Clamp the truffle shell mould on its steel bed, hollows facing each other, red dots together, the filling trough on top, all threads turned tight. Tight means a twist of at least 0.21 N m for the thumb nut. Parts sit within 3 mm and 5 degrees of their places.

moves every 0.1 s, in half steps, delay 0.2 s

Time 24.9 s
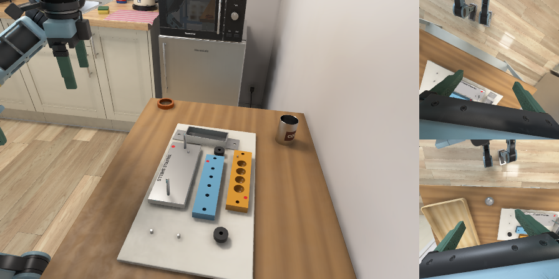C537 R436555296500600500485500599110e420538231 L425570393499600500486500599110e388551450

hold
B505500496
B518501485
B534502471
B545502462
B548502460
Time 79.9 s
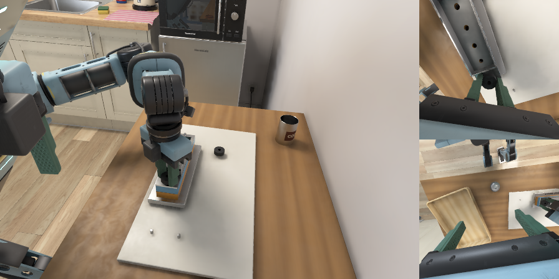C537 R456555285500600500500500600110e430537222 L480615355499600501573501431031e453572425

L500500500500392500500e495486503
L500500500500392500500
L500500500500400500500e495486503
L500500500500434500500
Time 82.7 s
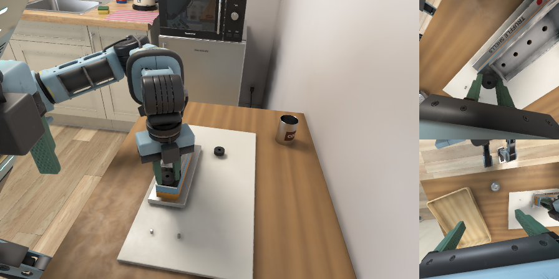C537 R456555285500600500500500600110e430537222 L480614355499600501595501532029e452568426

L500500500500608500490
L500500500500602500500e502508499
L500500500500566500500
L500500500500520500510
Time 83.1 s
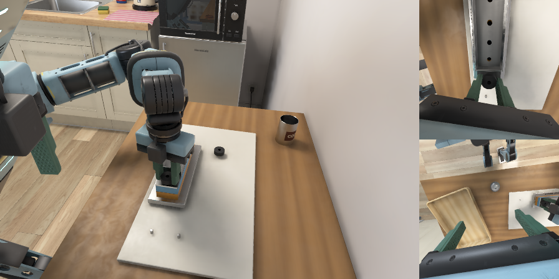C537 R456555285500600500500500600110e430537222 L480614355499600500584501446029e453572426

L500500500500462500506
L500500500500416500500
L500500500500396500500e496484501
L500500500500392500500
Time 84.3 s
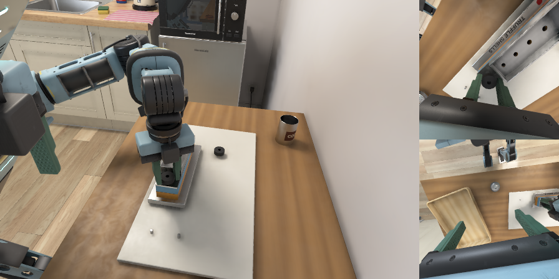C537 R456555285500600500500500600110e430538222 L480614355499600501595500532031e452568426

L500500500499608502500e504514499
L500500500499602502490
L500500500500566500500
L500500500500520500510
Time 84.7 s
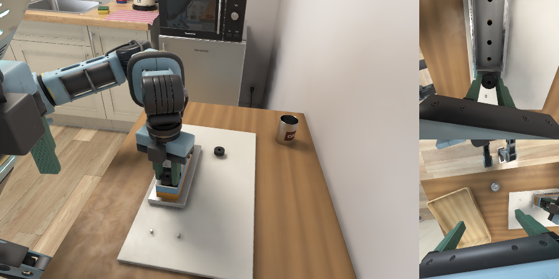C537 R456555285500600500500500600110e430538222 L480614355499600500589501454031e453571426

L500500500500462500504e498492499
L500500500500416500500
L500500500500396500500e495486505
L499500502500392500500
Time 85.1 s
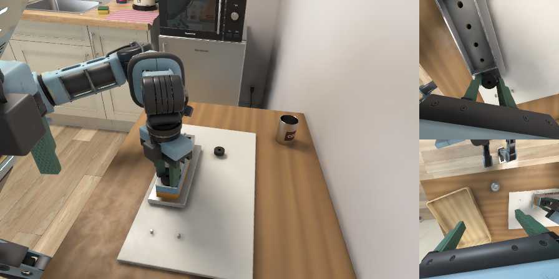C537 R456555285500600500500500600110e430538222 L480615355499600500585501448035e453571426

L500500500500392500500e495486503
L500500500500400500500
L500500500500434500500
L500500500500480500488
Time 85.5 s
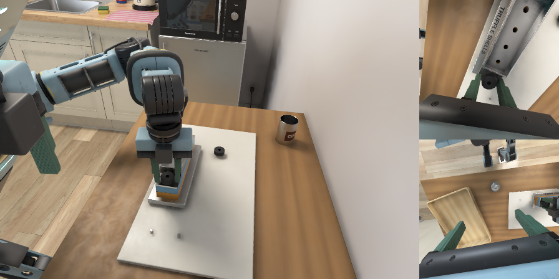C537 R456555285500600500500500600110e430538222 L480615355499600500597500526035e452568426

L500500500500538500500e500500500
L500500500500584500500
L500500500500604500500
L500500500500608500500e505514497
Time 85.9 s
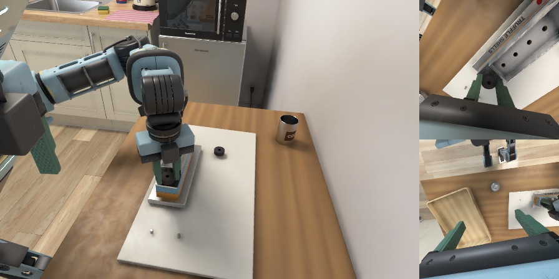C537 R456555285500600500500500600110e430537222 L480614355499600500597500524029e452569426

L500500500500610500500
L500500500500602500490e503508497
L500500500500564500500
L500500500500526500500
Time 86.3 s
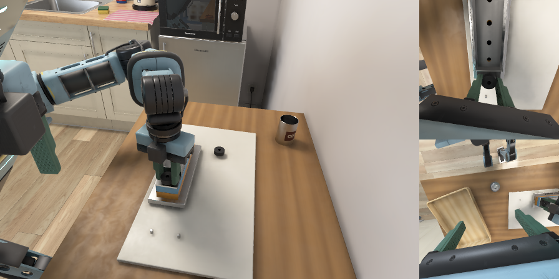C537 R456555285500600500500500600110e430537222 L480615355499600500584501445029e453572426

L500500500500508500500
hold
hold
L500500500500454500510
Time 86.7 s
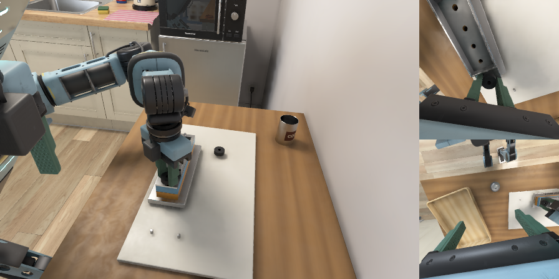C537 R456555285500600500500500600110e430538222 L480615355499600500571501429029e453572426

L500500500500410500506
L500500500500394500500e496484501
L500500500500392500500
L500500500500392500500e495486503
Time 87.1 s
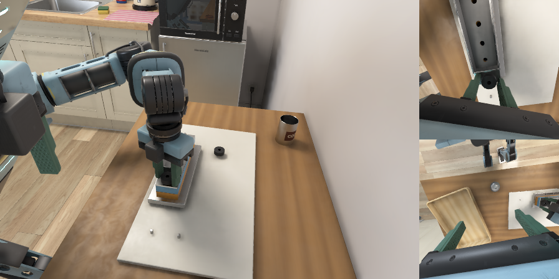C537 R456555285500600500500500600110e430537222 L480615355499600500594501466035e452570426

L500502500499400502500
L500500500499434502500
L500500500500480500488
L500500500500538500500e500500500
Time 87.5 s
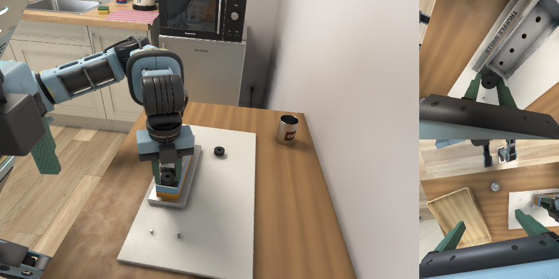C537 R456555285500600500500500600110e430538222 L480615355499600500594501534035e452569426

L500500500500584500500
L500500500500604500500e502508501
L500500500500608500500
L500500500500608500490
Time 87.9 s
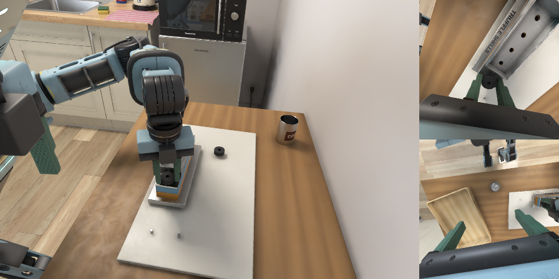C537 R456555285500600500500500600110e430538222 L480615355499600500600501504031e452569426

L500500500500602500500
L500500500500566500500e500504500
L500500500500520500510
L500500500500462500504
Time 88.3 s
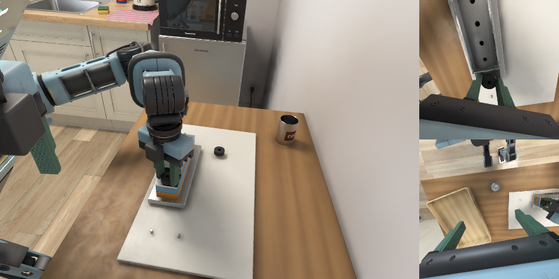C537 R456555285500600500500500600110e430538222 L480615355499600501579501439031e453573425

L500500500500416500500
L500500500500396500500e496484501
L500500500500392500500
L500500500500392500500
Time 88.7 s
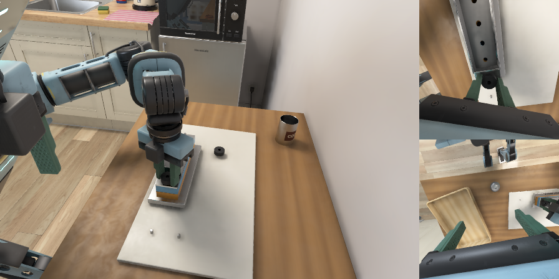C537 R456555285500600500500500600110e430538222 L480615355499600500590501456031e453571425

L500500500500398500500
L499500502500434500500e496486501
L499500502500480500488
L500500500500538500500
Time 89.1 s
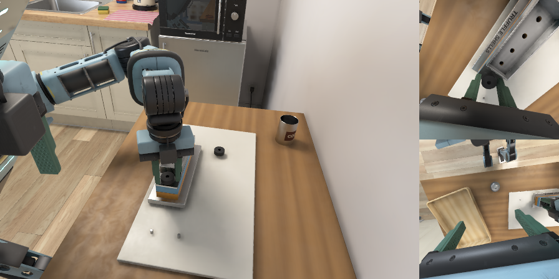C537 R456555285500600500500500600110e430538222 L480615355499600500592501540035e452568426

L502500499500586500500
L501500498500606500500e504514499
L500500500500608500500
L500498500500608500490
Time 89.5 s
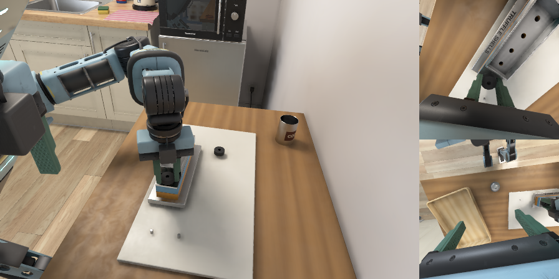C537 R456555285500600500500500600110e430538222 L480615355499600500599501514029e452569426

L500498500500602500500e502510501
L500498500500566500500
L500500500500520500510
L500500500500462500506
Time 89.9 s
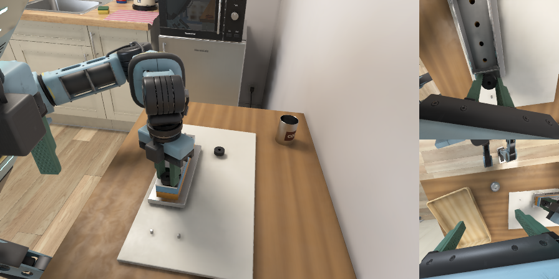C537 R456555285500600500500500600110e430537222 L480615355499600501579501438029e453572425

L500500500500416500500
L500500500500394500500e496484501
L500500500500392500500
L500498500500392500500
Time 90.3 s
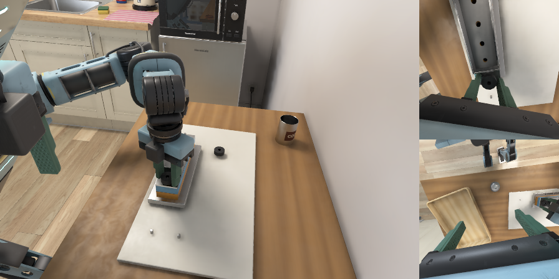C537 R456555285500600500500500600110e430537222 L480615355499600501590501456035e453572425

L500500500500400500500e495486503
L500500500500434500500
L498500499500480500488
L500500500500538500500
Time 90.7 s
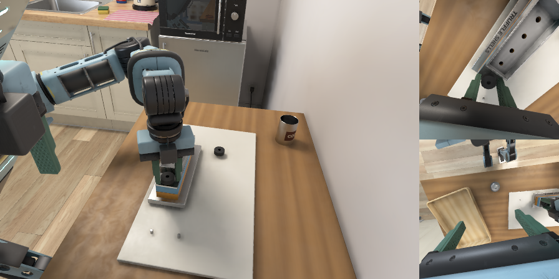C537 R456555285500600500500500600110e430537222 L480615355499600500594501534035e452568426

L500500500500586500500e502508501
L500500500500604500500
L500500500500608500500
L500500500500610500500e502510501
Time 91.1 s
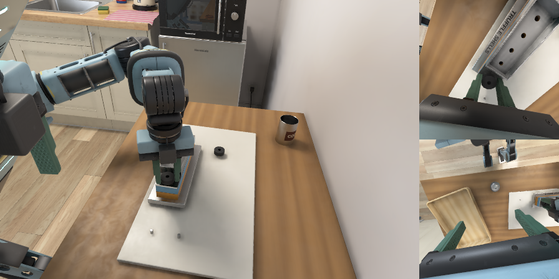C537 R456555285500600500500500600110e430537222 L480615355499600500600501504031e452570426

L500500500500600500500
L500500500500566500500
L500500500500520500510
L500500500500462500504
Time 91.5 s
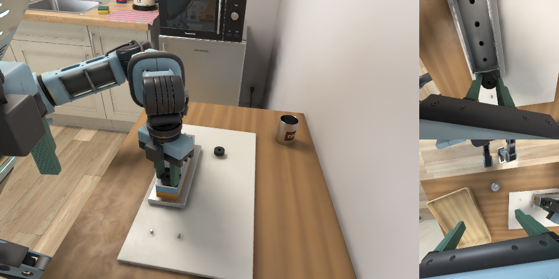C537 R456555285500600500500500600110e430538223 L480615355499600501579501439031e453572425

L500500500500416500500
L500500500500396500500e495484503
L500500500500392500500
L500500500500392500500
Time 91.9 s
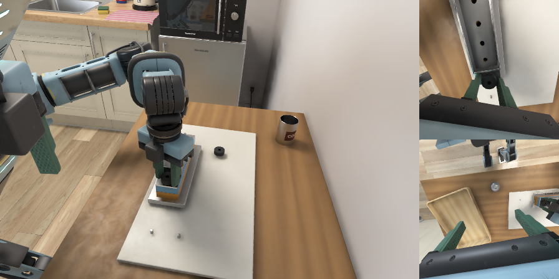C537 R456555285500600500500500600110e430538223 L480615355499600501590501456035e453572425

L500502500500398500500e496486501
L500500500500434500500
L500498500500474500500
L500500500500494500500
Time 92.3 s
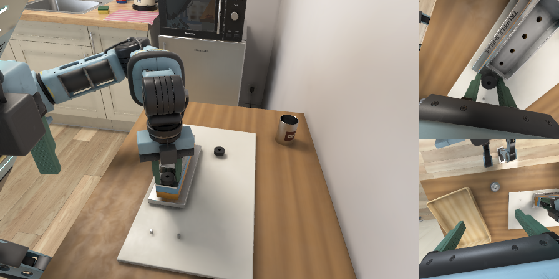C537 R456555285500600500500500600110e430537222 L480615355499600500594501534035e452568426

hold
L500500500
hold
L500500500500500500485
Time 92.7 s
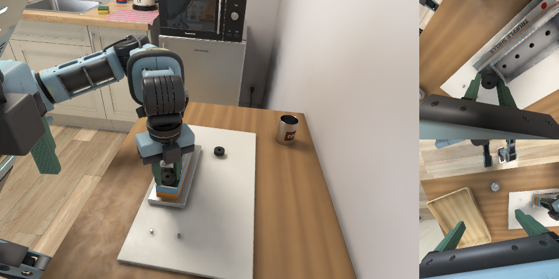C537 R456555285500600500500500600110e430537222 L480615355499600501589501545035e452568426

L500500500500502500500
L500500500500508500500
L500500500500522500500
L500500500500534500500
L500500500500538500500
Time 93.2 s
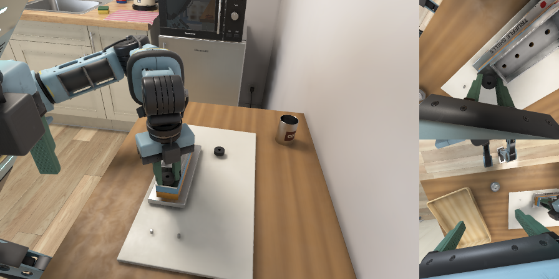C537 R456555285500600500500500600110e430537222 L480615355499600501591501541029e452568426

L500500500500540500500
L500500500500540500500e499502502
L500500500500538500500
L500500500500538500500
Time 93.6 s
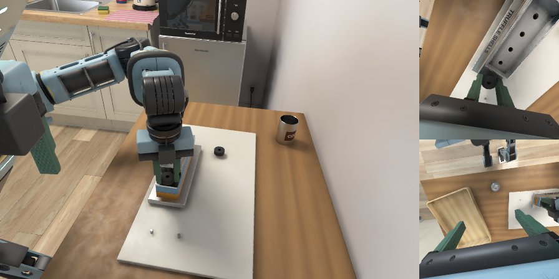C537 R456555285500600500500500600110e430537222 L480615355499600501599501517029e452570426

L500500500500540500500
L500500500500538500500
L500500500500538500500e500500500
L500500500500540500500
